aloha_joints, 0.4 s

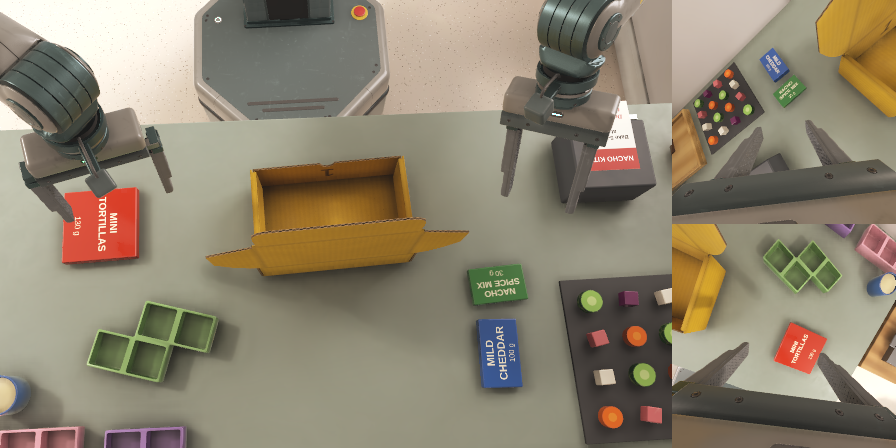R joints 116 34 -110 93 -77 86 -143, 663 -224 121, 11 -9 -99, 29 -95 12, 128. L joints 114 56 -107 106 79 -73 21, 694 369 120, 48 5 -87, -43 -86 -29, 79. Torso joints 529. Base. Camera 938 61 899, -27 2 -96, 6 100 1
[1.992, 0.983, -1.871, 1.843, 1.382, -1.272, 0.365, 0.61, 2.022, 0.599, -1.912, 1.619, -1.348, 1.495, -2.496, 1.00, 0.529, 0.000, 0.000, 0.000]

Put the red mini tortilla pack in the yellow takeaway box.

[1.880, 0.732, -1.822, 1.380, 1.494, -1.183, 0.481, 0.58, 1.931, 0.691, -1.956, 1.506, -1.281, 1.452, -2.428, 1.00, 0.529, 0.000, 0.000, 0.000]
